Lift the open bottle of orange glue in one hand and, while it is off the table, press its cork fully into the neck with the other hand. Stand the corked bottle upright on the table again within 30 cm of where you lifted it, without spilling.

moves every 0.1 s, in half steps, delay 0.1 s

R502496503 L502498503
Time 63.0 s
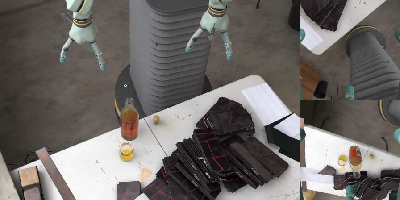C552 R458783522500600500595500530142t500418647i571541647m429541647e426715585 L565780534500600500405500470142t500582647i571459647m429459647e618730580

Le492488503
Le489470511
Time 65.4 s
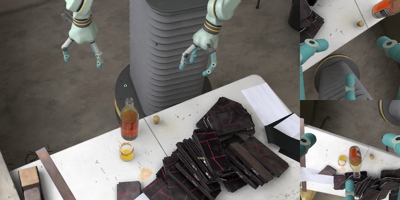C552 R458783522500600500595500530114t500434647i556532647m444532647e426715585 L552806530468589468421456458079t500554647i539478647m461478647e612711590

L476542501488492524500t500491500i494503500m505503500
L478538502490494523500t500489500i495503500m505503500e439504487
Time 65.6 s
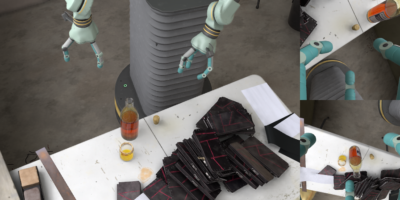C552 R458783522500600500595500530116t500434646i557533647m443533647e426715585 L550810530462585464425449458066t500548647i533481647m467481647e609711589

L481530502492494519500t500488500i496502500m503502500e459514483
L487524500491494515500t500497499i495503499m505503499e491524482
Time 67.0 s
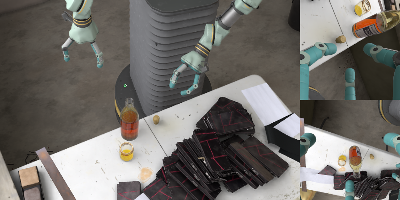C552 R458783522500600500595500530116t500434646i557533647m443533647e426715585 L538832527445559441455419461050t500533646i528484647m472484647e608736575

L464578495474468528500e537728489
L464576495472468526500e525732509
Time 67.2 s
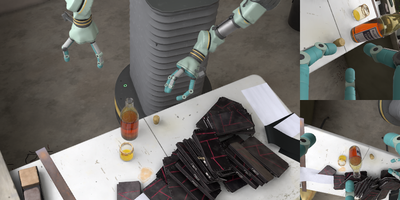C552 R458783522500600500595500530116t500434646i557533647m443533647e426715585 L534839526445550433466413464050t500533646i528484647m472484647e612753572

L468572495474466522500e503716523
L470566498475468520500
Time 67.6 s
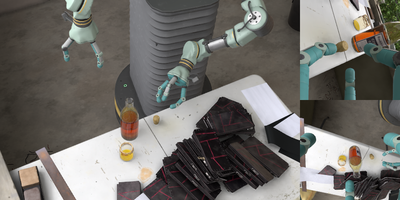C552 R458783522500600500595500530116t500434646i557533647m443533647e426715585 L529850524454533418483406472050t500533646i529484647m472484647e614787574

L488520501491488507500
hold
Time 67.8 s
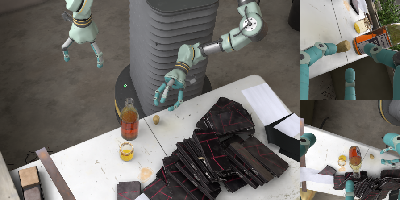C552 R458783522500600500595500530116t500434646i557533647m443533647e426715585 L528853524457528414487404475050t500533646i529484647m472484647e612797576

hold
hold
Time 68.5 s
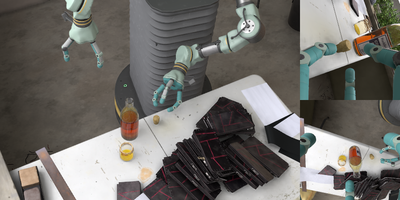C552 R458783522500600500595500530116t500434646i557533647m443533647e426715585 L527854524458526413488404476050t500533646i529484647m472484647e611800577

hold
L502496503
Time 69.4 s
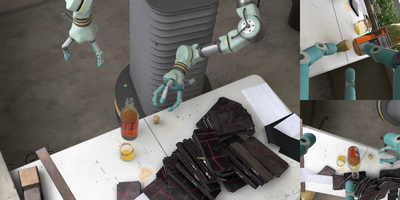C552 R458783523502600502595498530116t500434646i557533647m443533647e425716585 L527854524458526413488404476050t500533646i529484647m472484647e611800577

R514524547520498477500e485518504
R520528558524498469500e479524506
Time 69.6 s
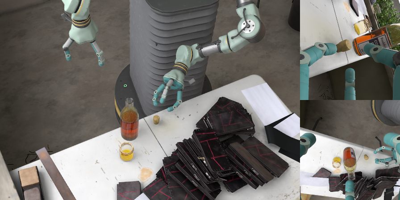C552 R459785526507600506595492529116t500434646i557533647m443533647e424717586 L527854524458526413488404476050t500533646i529484647m472484647e611800577

R526530569529498462500e472534506
R532530577533498454500e469540509
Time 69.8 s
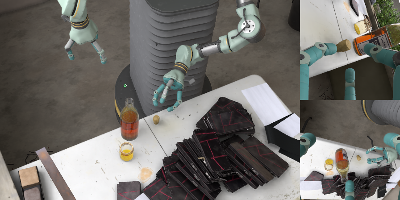C552 R460788531515598513594481529116t500434646i557533647m443533647e422719587 L527854524458526413488404476050t500533646i529484647m472484647e611800577

R538526582536498449500e465548510
R546520586537498441500e463554511
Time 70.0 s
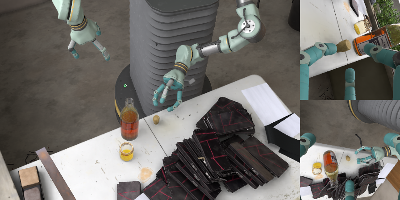C552 R463790537528594522590467527116t500434646i557533647m443533647e420722588 L527854524458526413488404476050t500533646i529484647m472484647e611800577

R555510587538500432500e461560512
R561498585540500424500e461566512
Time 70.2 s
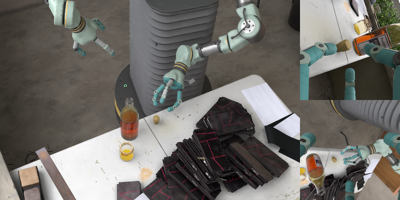C552 R467792545542585532583450523116t500434646i557533647m443533647e416726589 L527854524458526413488404476050t500533646i529484647m472484647e611800577

R564486579540502418500e463574511
R565470571538506412500e465582510
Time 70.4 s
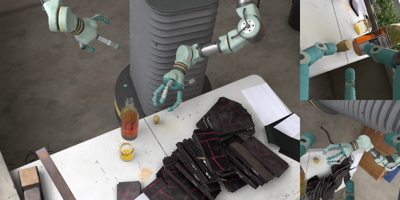C552 R473792552559570541570431516116t500434646i557533647m443533647e413731591 L527854524458526413488404476050t500533646i529484647m472484647e611800577

R561456559539510407500e466588511
R554444544537514401500e469592512
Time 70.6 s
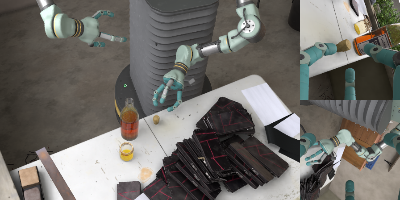C552 R479789557575548546551414507116t500434646i557533647m443533647e410737592 L527854524458526413488404476050t500533646i529484647m472484647e611800577

R544434527537518398500e473598508
R530428510537524395500
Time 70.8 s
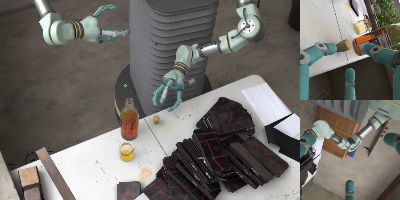C552 R483784561586521546525403496116t500434646i557533647m443533647e407744593 L527854524458526413488404476050t500533646i529484647m472484647e611800577

R514428489539530394500
R500436470540536395500
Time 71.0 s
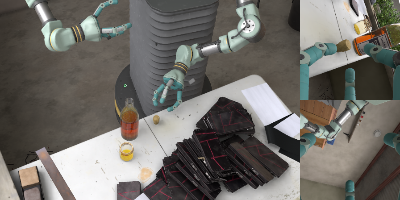C552 R486777561591490541496401485116t500434646i557533647m443533647e405751594 L527854524458526413488404476050t500533646i529484647m472484647e611800577

R484448449544542397500
R471466434546546403500
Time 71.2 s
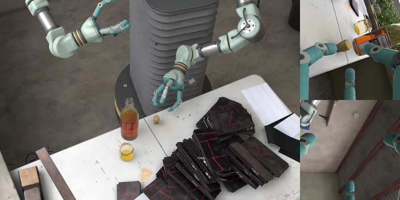C552 R486771558586459529465409476116t500434646i557533647m443533647e404759595 L527854524458526413488404476050t500533646i529484647m472484647e611800577

R463488420551550410500e507618499
R458514413557552417500e515608493
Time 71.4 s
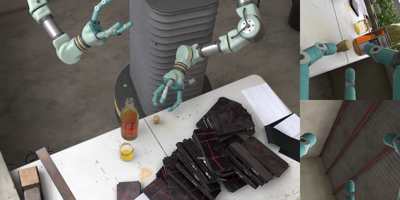C552 R483768552574434512439426471116t500434646i557533647m443533647e404769595 L527854524458526413488404476050t500533646i529484647m472484647e611800577

R459540408562554427500e524606489
R463568407568552434500e527598486
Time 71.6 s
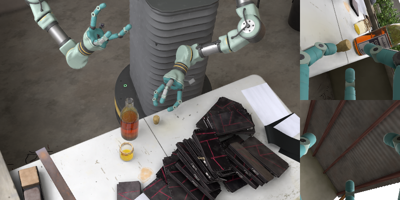C552 R479769544557418490420448471116t500434646i557533647m443533647e405778594 L527854524458526413488404476050t500533646i529484647m472484647e611800577

R473592410570550443500e533598484
R483612417573546454500e538592483
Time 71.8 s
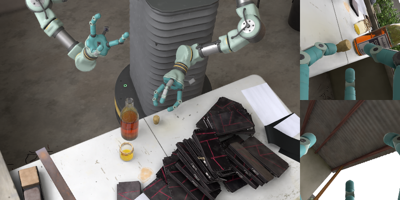C552 R475774535538413467408469476116t500434646i557533647m443533647e407786594 L527854524458526413488404476050t500533646i529484647m472484647e611800577

R496628427575540462500e541584481
R512640440576534471500e544578481
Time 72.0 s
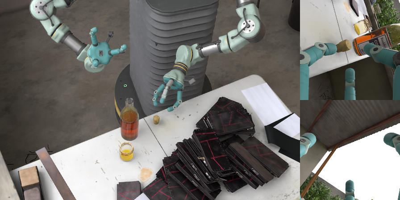C552 R473784527521418446402486484116t500434646i557533647m443533647e410794592 L527854524458526413488404476050t500533646i529484647m472484647e611800577

R524646456576528477500e544570478
R537648469573524484500e542564480
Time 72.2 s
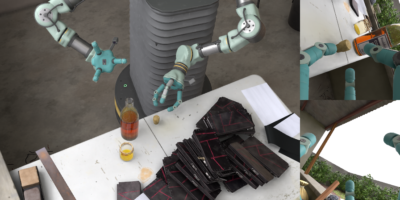C552 R474796522508430429400497491116t500434646i557533647m443533647e413801591 L527854524458526413488404476050t500533646i529484647m472484647e611800577

R545644483571518490500e544558478
R551636494568512496500e542550480
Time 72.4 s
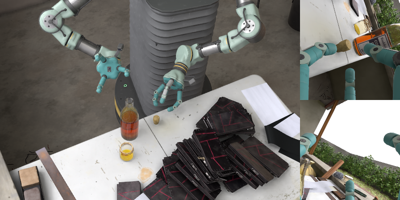C552 R476809518500446416400503498116t500434646i557533647m443533647e417806589 L527854524458526413488404476050t500533646i529484647m472484647e611800577

R554624504560508499500e539544482
R554612514554504501500e538538483
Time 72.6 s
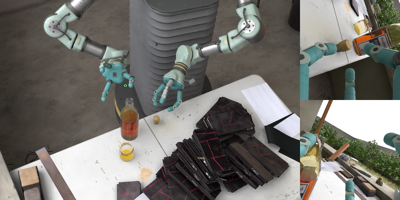C552 R480820517496463407400504502116t500434646i557533647m443533647e420811588 L527854524458526413488404476050t500533646i529484647m472484647e611800577

R552598518548500503500e533530484
R546584520542498503500e529524485
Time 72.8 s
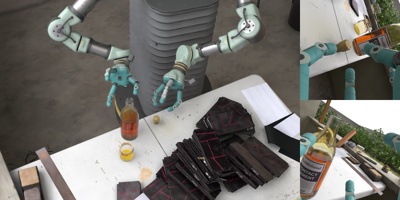C552 R484830518495477403400504504116t500434646i557533647m443533647e423814586 L527854524458526413488404476050t500533646i529484647m472484647e611800577

R540566519535498503500e525518486
R533550520528498504500e520514490
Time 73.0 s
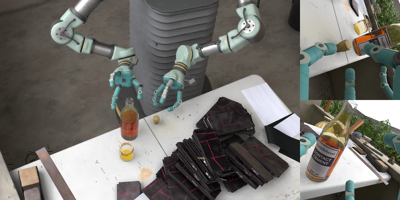C552 R488838519496489401400502504116t500434646i557533647m443533647e426817585 L527854524458526413488404476050t500533646i529484647m472484647e611800577

R525536516520498502500e514510492
R516520511511498501500
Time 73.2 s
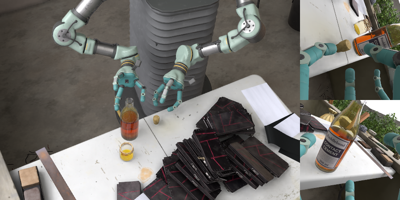C552 R491842521496497400400501504116t500434646i557533647m443533647e428818585 L527854524458526413488404476050t500533646i529484647m472484647e611800577

hold
hold
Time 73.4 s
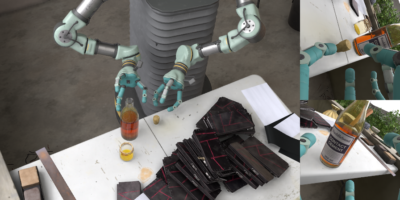C552 R492844522497500400400501503116t500434646i557533647m443533647e429819584 L527854524458526413488404476050t500533646i529484647m472484647e611800577

hold
R500500490 L499498498
R499502476 L498500494
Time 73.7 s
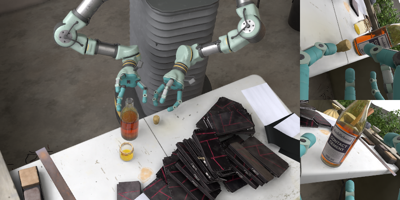C552 R492844522497500400400500503116t500434646i557533647m443533647e429819584 L527854524458526413488404476050t500533646i529484647m472484647e611800577

R498508451 L493502485498500501500
R499512430 L490506477
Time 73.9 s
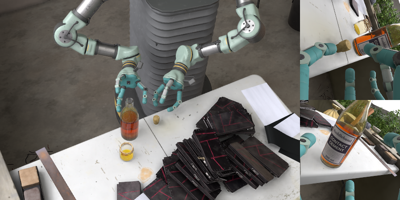C552 R492845520497500400400500503116t500434646i557533647m443533647e429819583 L527854524458526413488404476050t500533646i529484647m472484647e610800577

R498512413 L485508471
R496512404501500502500 L483512465
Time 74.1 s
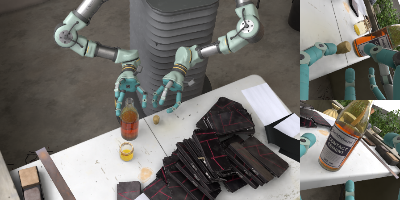C552 R492846515497500400400500503116t500434646i557533647m443533647e430818581 L526855522458526413489403477050t500533646i529484647m472484647e609801577

R496510404 L484510467
R497506408 L487508470
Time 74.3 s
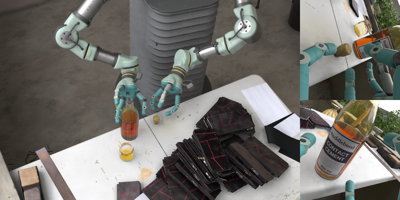C552 R491847507497500400400500503116t500434646i557533647m443533647e431817578 L525856519458526413489403477050t500533646i529484647m472484647e607801577

R500502419e525486463 L488506474
R502500430e523488467 L489506476
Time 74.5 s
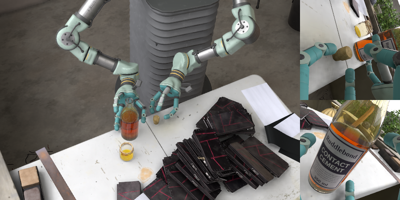C552 R491848499497500400400500503116t500434646i557533647m443533647e433816575 L524857516458526413489403477050t500533646i529484647m472484647e605801577

R503498445e521490471 L491504482e485512504
R503498458 L493502488e492518506
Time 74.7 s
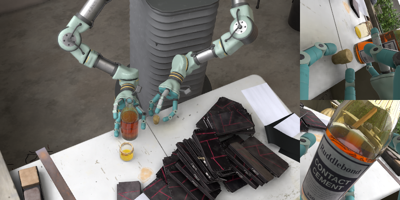C552 R491849493497500400400500503116t500434646i557533647m443533647e435815572 L523858514458526413489403477050t500533646i529484647m472484647e603801576

R502496473 L497500492
hold
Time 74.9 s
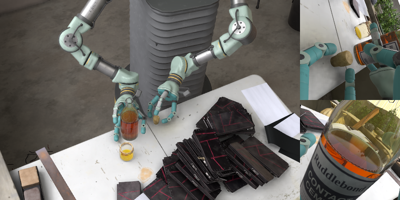C552 R491849488497500400400500503116t500434646i557533647m443533647e436814571 L522858513458526413489403477050t500533646i529484647m472484647e602802577

hold
hold
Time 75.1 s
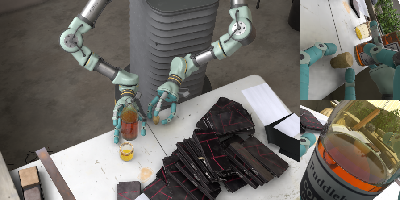C552 R491849487497500400400500503116t500434646i557533647m443533647e437814570 L522858512458526413489403477050t500533646i529484647m472484647e602803577

hold
Lt500494503i495503502m505503502
hold
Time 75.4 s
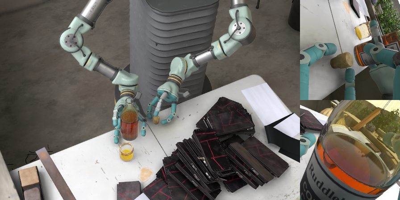C552 R491849487497500400400500503116t500434646i557533647m443533647e437814570 L521858512458526413489403477050t500533646i529484647m472484647e602803577

Lt500494502
Lt500491500i493504500m507504500
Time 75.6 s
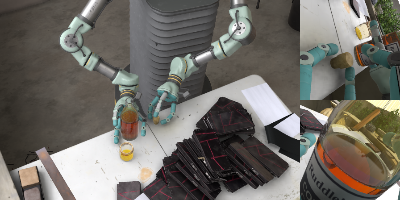C552 R491849487497500400400500503116t500434646i557533647m443533647e437814570 L521858512458526413489403477041t500529649i525486649m475486649e602803577

Lt500489499i492504499m508504499
Lt500489499i492505499m508505499
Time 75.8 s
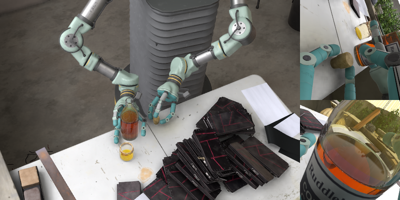C552 R491849487497500400400500503116t500434646i557533647m443533647e437814570 L521858512458526413489403477034t500524649i522487649m478487649e602803577

Lt500488498i492505498m508505498
Li491505498m509505498
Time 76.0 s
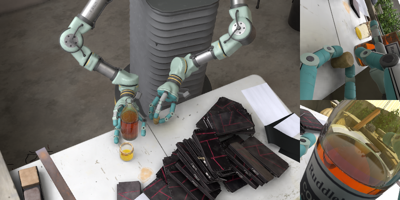C552 R491849487497500400400500503116t500434646i557533647m443533647e437814570 L521858512458526413489403477024t500517648i519490649m481490649e602803577

Li491503497m509503497
Li491501498
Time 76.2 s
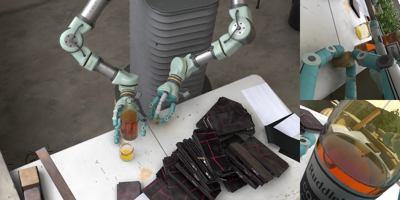C552 R491849487497500400400500503116t500434646i557533647m443533647e437814570 L521858512458526413489403477018t500511647i518492649m482492649e602803577

Lt500498499
Lt500497498
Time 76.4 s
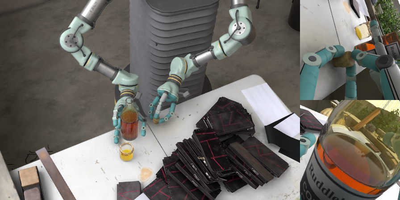C552 R491849487497500400400500503116t500434646i557533647m443533647e437814570 L521858512458526413489403477018t500511647i518492649m482492649e602803577

Lt500496498
hold
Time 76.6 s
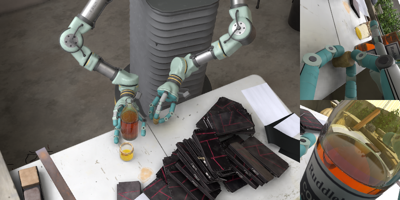C552 R491849487497500400400500503116t500434646i557533647m443533647e437814570 L521858512458526413489403477017t500510646i518491649m482492649e602803577

Rt500506500i496498500m504498500
hold
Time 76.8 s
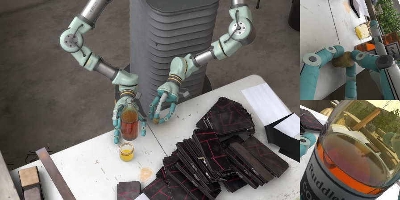C552 R491849487497500400400500503116t500434646i557533647m443533647e437814570 L521858512458526413489403477017t500510646i518491649m482492649e602803577

hold
Ri497498500m504498500
